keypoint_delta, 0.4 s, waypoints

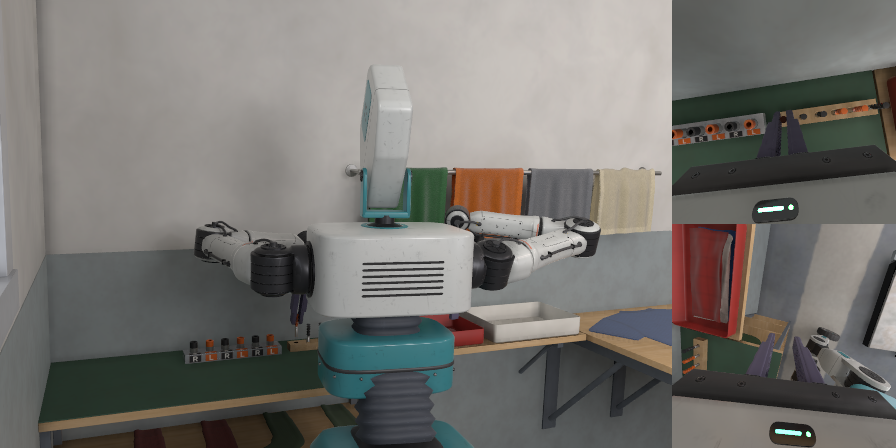R 314 438 1632, -1 99 14, 42 13 -90, 34. L -106 515 1796, -13 93 35, 94 0 35, 10. Base. Camera 609, 0 13 99, 100 -2 0

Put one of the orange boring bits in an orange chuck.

L492481480491499495510499503 B500500500
